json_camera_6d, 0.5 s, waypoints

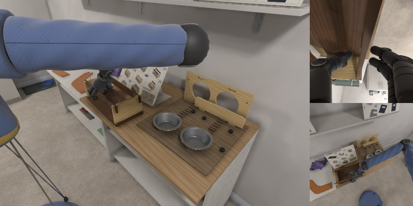R -339 -55 1089, -37 45 81, -73 39 -56, 40, tips 0 -32 179, 15 30 180, -15 31 180. Base. Camera 685, 0 -83 -56
{"arm": {"position": [-0.339, -0.055, 1.089], "rotation": [0.566, 0.803, -0.187, -0.735, 0.389, -0.556], "gripper": 0.040, "thumb": [0.000, -0.032, 0.179], "index": [0.015, 0.030, 0.180], "middle": [-0.015, 0.031, 0.180]}, "base": [0.000, 0.000, 0.000]}

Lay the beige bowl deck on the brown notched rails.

{"arm": {"position": [-0.339, -0.055, 1.089], "rotation": [0.567, 0.803, -0.187, -0.735, 0.389, -0.556], "gripper": 0.152, "thumb": [0.000, -0.092, 0.177], "index": [0.015, 0.090, 0.178], "middle": [-0.015, 0.090, 0.178]}, "base": [0.000, 0.000, -0.001]}
